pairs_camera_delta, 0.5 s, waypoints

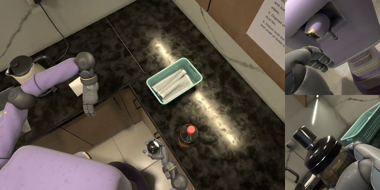R 22 233 989, -94 -26 24, 33 -88 34, 20, tips 17 16 106, 26 51 104, 7 51 104. L -213 33 937, 9 38 92, -2 -93 38, 83, tips 17 11 104, 26 -92 107, 7 -92 107. Camera 1108, -8 -38 -92

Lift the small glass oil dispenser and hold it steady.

R: position x=-105 y=-67 z=+33 rotation rx=+0.0 ry=+0.5 rz=+0.2 grip=-16 thumb thumb_x=+0 thumb_y=+21 thumb_z=-4 index index_x=+0 index_y=-18 index_z=-9 middle middle_x=+0 middle_y=-7 middle_z=-2 | L: position x=+1 y=+4 z=+10 rotation rx=+0.8 ry=+3.6 rz=+8.7
